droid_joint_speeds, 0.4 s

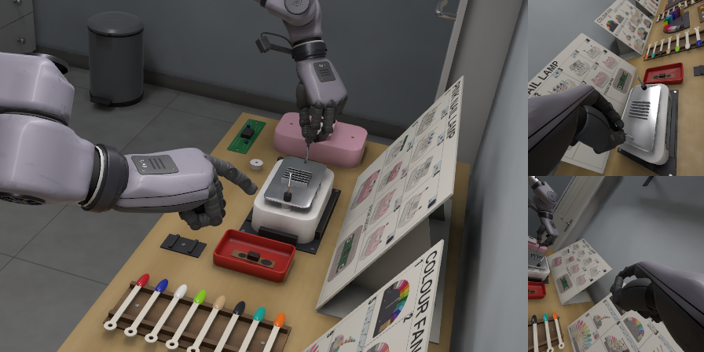R joints -34 23 127 66 -38 -53, 329 -200 293, 35 33 -88, 64 60 48, 0, tips 32 78 95, 26 110 122, 5 41 64, -11 37 59, -27 36 54. L joints -18 26 95 57 -52 -56, 329 345 134, 0 0 -100, -72 70 0, 5, tips 15 -35 124, 21 -55 126, 5 -55 125, -12 -43 56, -28 -40 51. Torso joints 700. Base. Camera 540 -801 759, -21 82 -53, 95 30 10

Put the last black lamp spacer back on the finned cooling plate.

[0.00, 0.00, 0.00, 0.00, 0.00, 0.00, 1.00, 0.000, 0.000, 0.000, 0.000, 0.000, 0.000, 0.000, 0.000, 0.000, 0.000, 0.000, 0.000, 0.000, 0.000, 0.000, 0.10, -0.09, -0.27, 0.05, 0.06, -0.22, 1.00, 0.002, -0.014, -0.007, 0.000, 0.008, -0.003, 0.000, 0.009, -0.003, 0.000, 0.000, 0.000, 0.000, 0.000, 0.000, 0.000, 0.000, 0.000, 0.000]
